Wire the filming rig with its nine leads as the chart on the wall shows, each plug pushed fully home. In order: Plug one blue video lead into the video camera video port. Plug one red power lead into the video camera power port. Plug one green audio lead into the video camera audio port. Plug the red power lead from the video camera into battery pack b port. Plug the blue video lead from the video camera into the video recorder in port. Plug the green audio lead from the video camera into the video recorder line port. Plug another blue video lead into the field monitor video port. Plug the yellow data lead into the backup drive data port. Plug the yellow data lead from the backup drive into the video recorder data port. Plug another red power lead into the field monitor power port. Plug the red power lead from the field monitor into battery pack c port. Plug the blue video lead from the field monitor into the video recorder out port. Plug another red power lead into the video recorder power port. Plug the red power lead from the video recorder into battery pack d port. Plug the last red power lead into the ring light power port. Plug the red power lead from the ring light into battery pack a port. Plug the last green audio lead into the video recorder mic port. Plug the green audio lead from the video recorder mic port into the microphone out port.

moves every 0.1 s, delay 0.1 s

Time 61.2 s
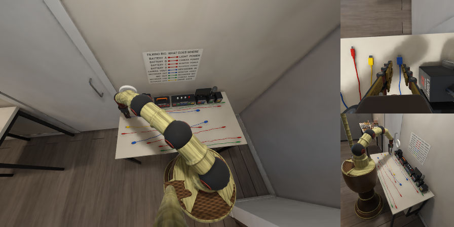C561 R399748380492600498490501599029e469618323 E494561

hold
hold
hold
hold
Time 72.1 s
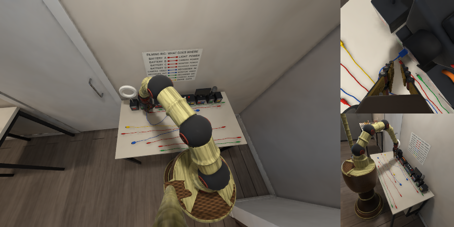C561 R447741391493600506546497589021e492593330 E494561

R506497497501475500500
R506497496501475500500
R506498498501476500500
R509504502500478500500
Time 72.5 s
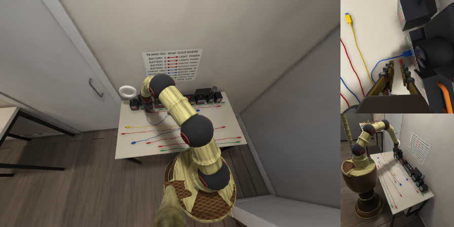C561 R449740390491600504511497599021e494592330 E494561

R511510507500482500500
R511514511500489500500
R509514511
R506510506
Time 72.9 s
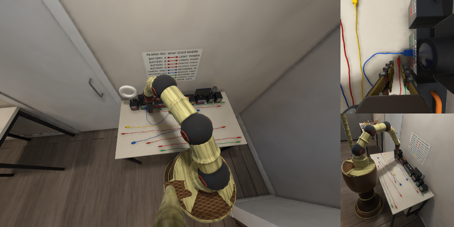C561 R453746394491600502489497599021e496596333 E494561

R503504502
R501500499
hold
hold
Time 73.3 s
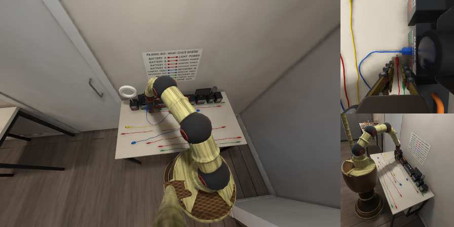C561 R453748395491600502490497599021e496599335 E494561

hold
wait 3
R501503500
R502509500
R502514500
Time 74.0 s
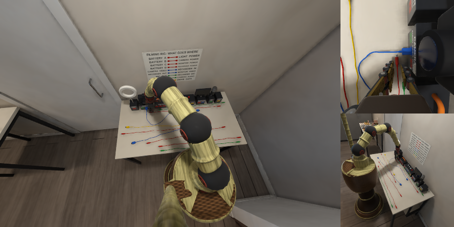C561 R453750395491600503490497599021e496599335 E494561

R502515500501500500500
R502513500
R501510499
R501504499
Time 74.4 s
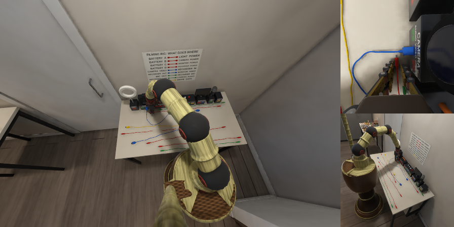C561 R454756395491600503490496599021e495604336 E494561

R501500499
R501498499500500500479
hold
hold
hold
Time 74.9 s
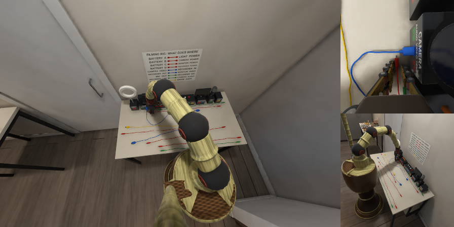C561 R454757395491600503490496599021e495606337 E494561

hold
hold
hold
hold
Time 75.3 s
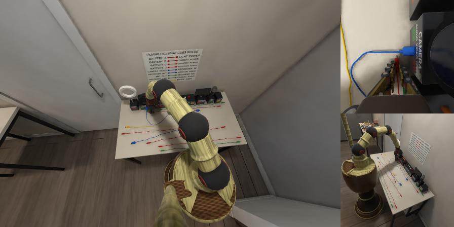C561 R454757395491600503490496599012e495606337 E494561

hold
hold
hold
hold
R501491499
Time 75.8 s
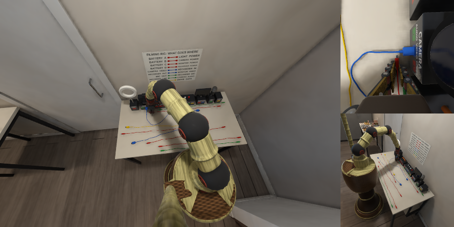C561 R454757395491600503490496599011e495606337 E494561

R501482499500501500500
R501469498500505500500
R501463496500510500500
R500468495500517500500
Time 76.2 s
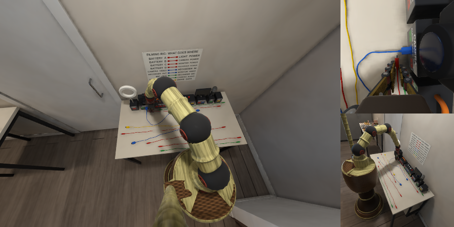C561 R454749395491600504495496600011e496600335 E494561

R500479494499523500500
R499488494499526501500
R499493494499527501500
R500495493499527501500
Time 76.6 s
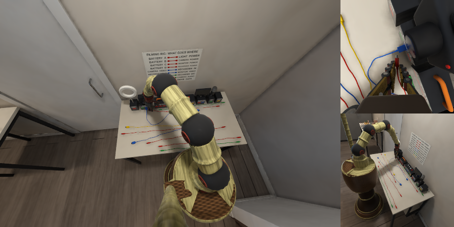C561 R453741393492600506528497596011e496592332 E494561

R500497492499526500500
R500498492499526500500
R500498493500527501500
R500498494500527501500
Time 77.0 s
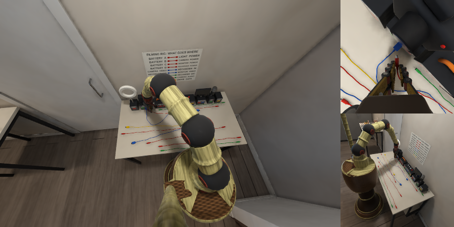C561 R453741390494600507563498578011e495591330 E494561

R500497494500527501500
R500497493500526501500
R500498493500526501500
R500500493500527501500
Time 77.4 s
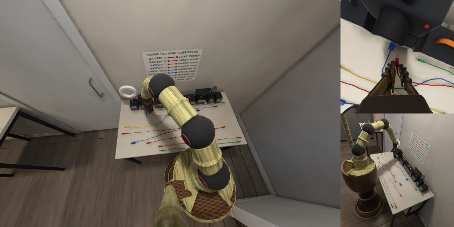C561 R452741388496600509588499548011e494589328 E494561

R500502495500526501500
R499508502500521501500
R498515509500516501500
R498517514500509500500
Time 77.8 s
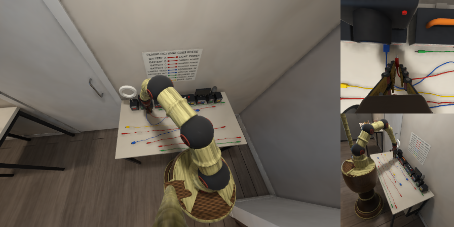C561 R452743388499600510599500516011e492591328 E494561

R498513516
R499505512
R501500506
hold
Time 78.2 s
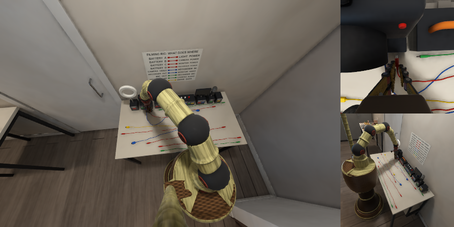C561 R451749393499600510599499511011e491599331 E494561

hold
hold
hold
hold
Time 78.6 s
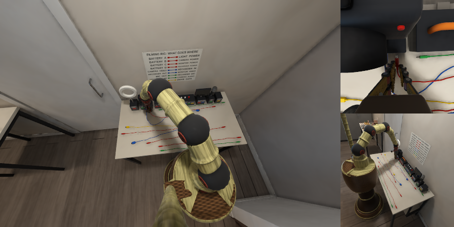C561 R451749394499599510599500511011e491599332 E494561

hold
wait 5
R501498500
R501497501
R500497503
